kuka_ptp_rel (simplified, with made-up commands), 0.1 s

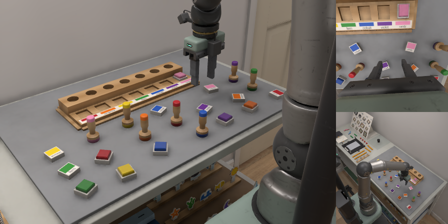R joints 6 2 -7 120 0 57 -16, 406 -86 946, 1 0 -100, 5 -100 0, 54. Torso joints 401. Camera -229 556 1371, 67 -54 -51, -64 -77 -1

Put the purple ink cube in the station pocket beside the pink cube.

PTP_REL {A1 -0.13, A2 -3.34, A3 0.17, A4 3.58, A5 -0.50, A6 -0.42, A7 0.15}
